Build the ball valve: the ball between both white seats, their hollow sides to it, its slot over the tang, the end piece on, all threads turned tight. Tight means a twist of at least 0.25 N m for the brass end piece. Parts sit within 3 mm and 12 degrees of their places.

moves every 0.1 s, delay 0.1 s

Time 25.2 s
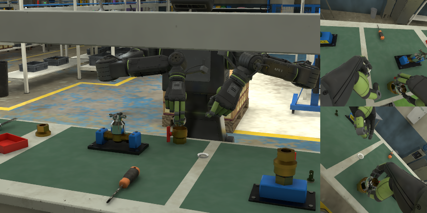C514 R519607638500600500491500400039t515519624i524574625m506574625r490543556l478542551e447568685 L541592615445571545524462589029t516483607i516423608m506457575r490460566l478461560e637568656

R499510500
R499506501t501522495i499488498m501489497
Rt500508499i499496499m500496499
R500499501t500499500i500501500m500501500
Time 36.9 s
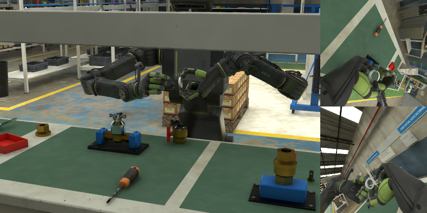C514 R512567614595500470474450417029t516516607i516578607m506543574r490540566l478539560e428585707 L516568613405500531516413548020t517478607i517430607m506456564r490457557l478459552e625577650

R514499495498498495500
R515498494499498496500
R512499496499499497500
R508499499
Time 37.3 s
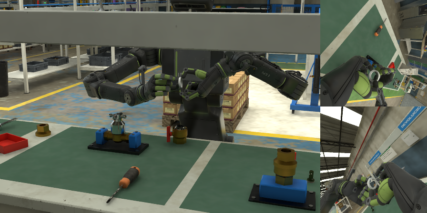C514 R518567611596493472472450418029t516516607i516578607m506544574r490540566l478539560e433587703 L516568613405500531515413548020t517478607i517430607m506456564r490457557l478459552e625577650

Lt500497498i500503500l500499500
R501498501
hold
Rt501504499i501495500
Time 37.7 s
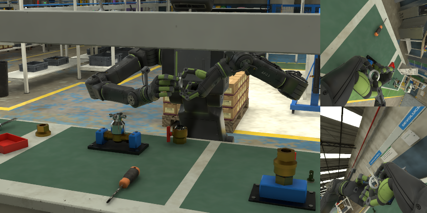C514 R520567610596491472472450418029t516516607i516578607m506544574r490540566l478539560e435589701 L516568613405500531516413548020t517477606i517430608m506456564r490457557l478459552e625577650

Rt501505499
Ri501495500
Rt500504500i500495500
Ri500495500
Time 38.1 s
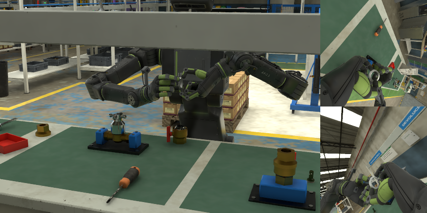C514 R520567610596491472472450418023t517520606i517573607m506544574r490540566l478539560e435589701 L516568613405500531516413548020t517477606i517429608m506456564r490457557l478458552e625577650

Ri500495500
Rt500499500i500499500
Rt500501499i501497498m500500497r500500497l501500497
R500499502t500502499
Rt501504499i501495499m500500497r500500497
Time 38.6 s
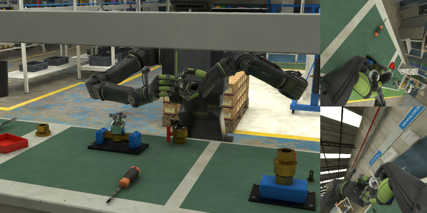C514 R520567610596491472472450418021t516521606i517570608m506544574r490540565l479539559e435589701 L516568613405500531516413548020t517477606i517429608m506456564r490457557l478458552e625577650

Rt500504499m500500497r500500497l501500497
Rm500500497
Rm500500497r500500497
Rm500500497r500501497l500501498
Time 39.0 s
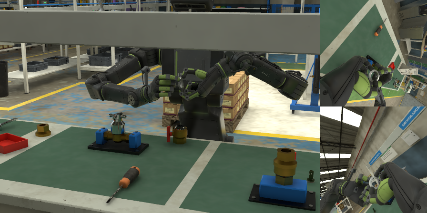C514 R520567610596491472472450418019t517522606i517570608m506544569r490540561l479539555e435589701 L516568613405500531516413548020t517477606i517429608m506456564r490457557l478458552e625577650

hold
R499499502t500502499m500500497
Rm500501498r499501499l500501499
hold
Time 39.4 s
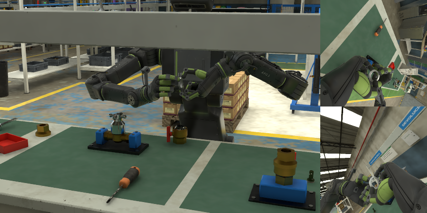C514 R520567611596491472472450418019t517523606i517570608m506544566r491541558l479540553e434589701 L516568613405500531516413548020t517477606i517429608m506456564r490457557l478458552e625577650

Lt499498499i501505499
hold
hold
Lt500499499i500502499
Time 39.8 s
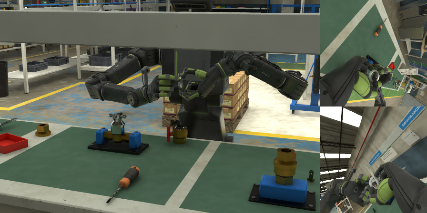C514 R520567611596491472472450418019t517523606i517570608m506545565r490542558l478541553e434589702 L516568613405500531516413548019t517477606i517430608m506456564r490457557l478458552e625577650

Lt501500500i499500500
Lt500502500i500498500
Lt499505501i500496500
Lt498507500i499492499m500500503r500500502l500500502
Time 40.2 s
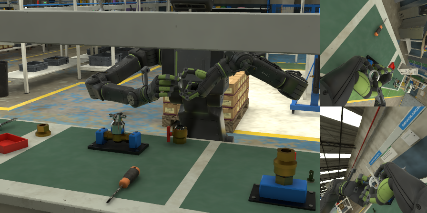C514 R520567611596491472472450418019t517523606i517570608m506545565r490542558l478541553e434589702 L516568613405500531516413548021t517478606i517428608m506456564r490457557l478458552e625577650

Lt499505500m500501506r500502503l500502504
Li500497499m500500506r500503504l500501503
Lm500500506r500501503l501502503
Lm500500504r500500502l501501503
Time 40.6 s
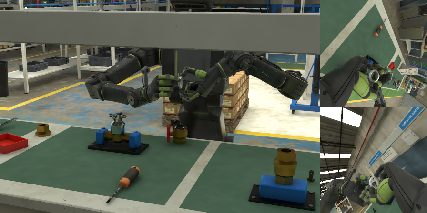C514 R520567611596491472472450418019t517523606i517570608m506545565r490542558l478541553e434589702 L516568613405500531516413548030t516484607i516421607m506456570r490460561l478460556e625577650

Lm500500503r500500502
Lr500500502
Lm500500501r500500502l500500502
Lr500500502
R497499503500500501500 L504499500r500500502
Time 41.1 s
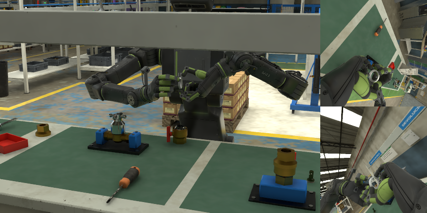C514 R520567611596491472472450418019t517523606i517570608m506545565r490542558l478541553e434589702 L516568613405500531516413548030t516484607i516422607m506456574r490460564l479461559e625577650

R491501505501500502500 L511499498
R489505509502500506500 L513499497
R491509514504500513500 L508499499
R495513516506501518500 L503498500
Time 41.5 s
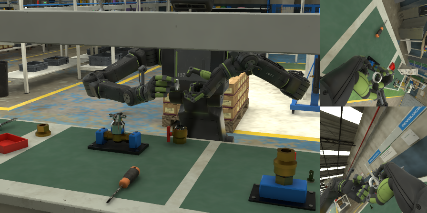C514 R516569613596499472475450417019t517523606i517570608m506545565r490542558l478541553e431587704 L521568611405500531516413548030t516484607i516422607m506456574r490460565l479461560e627577651

R501515517507500522500 L501498501
R504517519507499524500e504527513
R504518519507500525500
R505519518508501525500
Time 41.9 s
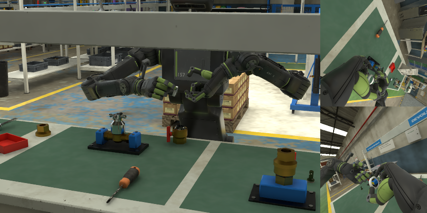C514 R516578620590533474492453412019t517523606i517570608m506545565r490542558l478541553e428592711 L521568611405500531515413548030t516484607i516422607m506456574r490460565l479461560e627577651

R505519517508500525500
R504519517508500525500
R504519517508500526500
R505520517508500526500 L500499501
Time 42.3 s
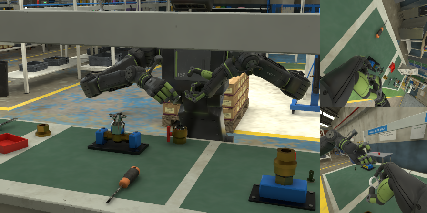C514 R517588627571567479507463407019t517523606i517570608m506545565r490542558l478541553e427589710 L521568611405500531516413548030t516484607i516422607m506456574r490460565l479461560e627577651

R506520517508500525500
R506520517508500525500 L500499501
R506520516508500525500
R505521514508500524500e517479475
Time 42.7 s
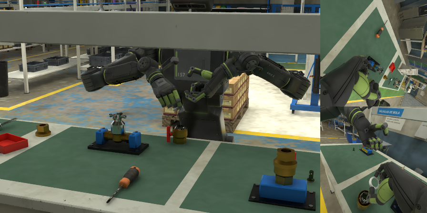C514 R518598635540591488518479404019t517523606i517570608m506545565r490542558l478541553e429581703 L521568611405500531516413548030t516484607i516422607m506456574r490460565l479461560e627577651

R504521510508501523500e518478475
R503518506507501520500
R502514502505500515500
R501511501503500511500
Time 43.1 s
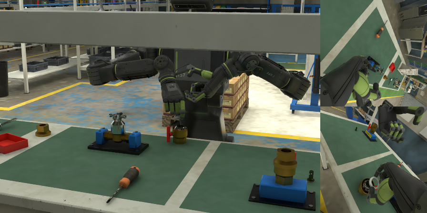C514 R519608638509600498521496402019t517523606i517570608m506545565r490542558l478541553e437573693 L521568611405500531516413548030t516484607i516422607m506456574r490460565l479461560e627577651

R500507501502500507500
R500502501
Rt500502500i501495497r500501499
hold
